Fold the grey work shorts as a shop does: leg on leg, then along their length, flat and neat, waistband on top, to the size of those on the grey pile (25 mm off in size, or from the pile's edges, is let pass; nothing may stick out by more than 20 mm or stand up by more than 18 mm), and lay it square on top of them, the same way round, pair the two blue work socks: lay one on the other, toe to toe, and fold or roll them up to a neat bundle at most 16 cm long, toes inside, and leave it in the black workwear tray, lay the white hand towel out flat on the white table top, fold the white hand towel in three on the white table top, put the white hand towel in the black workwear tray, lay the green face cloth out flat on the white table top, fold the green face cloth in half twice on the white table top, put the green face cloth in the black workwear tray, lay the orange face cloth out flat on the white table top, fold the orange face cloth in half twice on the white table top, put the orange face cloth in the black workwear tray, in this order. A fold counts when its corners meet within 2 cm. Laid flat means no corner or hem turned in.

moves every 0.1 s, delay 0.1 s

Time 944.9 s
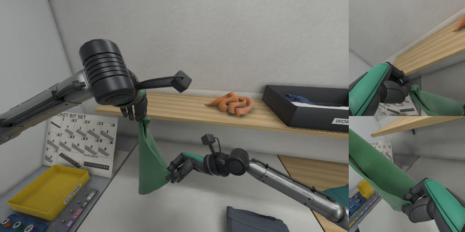C527 R493595335424558473476513596000t515543623i522554626m504552624r488548622l472550609e602577271 L473544342496594533512533406000t519445618i521438628m505457620r487453621l473451609e402543292 E500524

R507487502508499489500 L481501501498503500500
R505484502508499489500 L481502500499503500500
R504484502507500489500 L481504500499503500500
R503484501507500489500 L481503500499503499500
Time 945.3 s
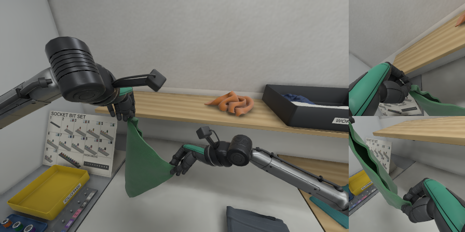C527 R496589336435573480477506597000t515543623i522555626m504552624r488548622l472550609e603572274 L464545342497595531508531405000t519445618i521438628m505457620r487453621l473451609e393543285 E500524

R503484501508500489500i497477489 L482504499499503499500
R504484501508500489500 L482504500499503500500
R503483502508500489500 L484505500498503500500
R501481502508501489500 L485506499498503500500
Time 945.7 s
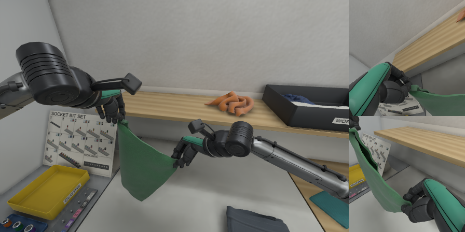C527 R499583337448585490477498597000t516543623i523554626m504552624r488548622l472550609e602567278 L457547342499596529503529404000t519445618i521438628m505457620r487453621l473451609e386545277 E500524

R500481502507501489500 L485507499499503500500
R499481502507501489500 L485507500499503500500
R499481502507501489500 L486507500499503500500
R499481502508501489500 L486507499499503500500
